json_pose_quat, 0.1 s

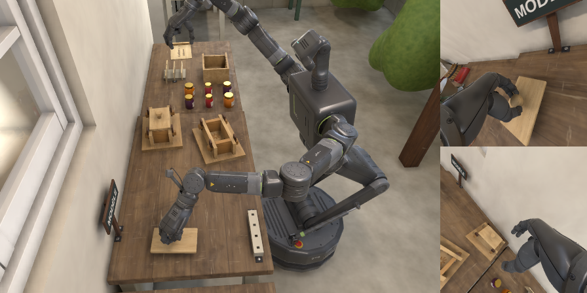R 559 -247 422, 0 1 -100, 99 17 0, 69, tips 15 5 125, 24 89 126, 6 89 125, -10 40 66, -21 39 59. L 715 386 67, 0 0 -100, -81 -58 0, 24, tips 15 -25 124, 23 -64 125, 7 -64 125, -9 -40 61, -21 -40 55. Base. Camera 693 1004 1035, -16 -71 -69, -97 23 -1
{"right": {"position": [0.559, -0.247, 0.422], "rotation": [0.002, -0.646, -0.764, -0.003], "gripper": 0.069, "thumb": [0.015, 0.005, 0.125], "index": [0.024, 0.089, 0.126], "middle": [0.006, 0.089, 0.125], "ring": [-0.010, 0.040, 0.066], "little": [-0.021, 0.039, 0.059]}, "left": {"position": [0.715, 0.386, 0.067], "rotation": [0.001, -0.889, 0.458, -0.001], "gripper": 0.024, "thumb": [0.015, -0.025, 0.124], "index": [0.023, -0.064, 0.125], "middle": [0.007, -0.064, 0.125], "ring": [-0.009, -0.040, 0.061], "little": [-0.021, -0.040, 0.055]}, "base": [0.000, 0.000, 0.000]}

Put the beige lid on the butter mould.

{"right": {"position": [0.558, -0.247, 0.423], "ring": [-0.010, 0.040, 0.065], "little": [-0.022, 0.040, 0.059]}, "left": {"position": [0.694, 0.349, 0.093], "rotation": [0.000, -0.865, 0.502, 0.000], "gripper": 0.009, "thumb": [0.016, -0.046, 0.118], "index": [0.022, -0.054, 0.122], "middle": [0.006, -0.053, 0.121], "ring": [-0.010, -0.040, 0.058], "little": [-0.021, -0.040, 0.053]}}
